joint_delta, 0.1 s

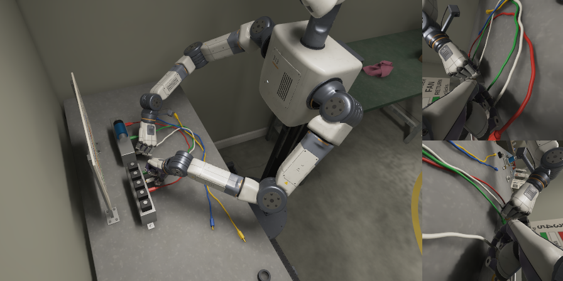R joints 42 40 -61 81 83 -39 -80, 604 -154 35, 49 2 -87, -2 100 1, 0, tips 18 37 105, 19 53 107, 7 44 68, -10 40 61, -21 40 55. L joints 36 14 -50 79 42 -54 -60, 601 -7 34, 51 9 -86, -1 99 10, 0, tips 18 -36 105, 19 -53 107, 7 -43 69, -10 -40 62, -20 -39 55. Torso joints 832. Base. Camera 716 612 1026, -32 -56 -76, -91 40 9

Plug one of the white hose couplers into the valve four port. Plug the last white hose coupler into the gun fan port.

R497485518464550498444500t502519488i504482487m500500498r500500498l500500499 L507497510473533523473500t502487493i503513492m500500497r500500497l501500499 B500500500
